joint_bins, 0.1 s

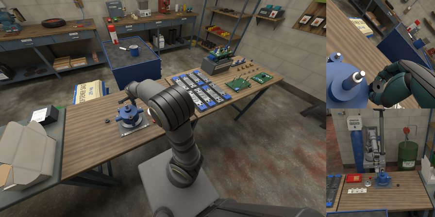R joints -29 13 -19 111 -11 21 24, 525 84 129, -1 1 -100, 100 -5 -1, 23, tips 13 21 104, 20 56 105, 5 57 105. Torso joints 513. Base. Camera 8 125 660, 56 -28 -78, -45 -89 0

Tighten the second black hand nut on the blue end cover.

115 139 118 116 124 152 169 24 128 128 128 128 128 128 128 128 128 128 128 128 128
